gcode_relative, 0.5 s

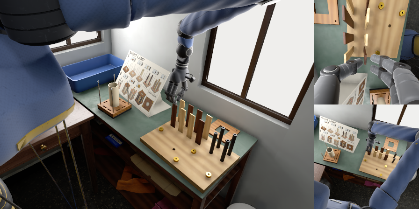R 724 -218 971, -7 2 -100, -97 23 7, 18, tips 0 -21 177, 15 19 178, -15 20 178. Camera -178 -670 1611, 70 44 -56, 56 -83 5

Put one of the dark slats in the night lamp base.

G91 G1 X0.8 Y0.3 Z-22.4 A0.0 B0.0 C0.0 S17.9
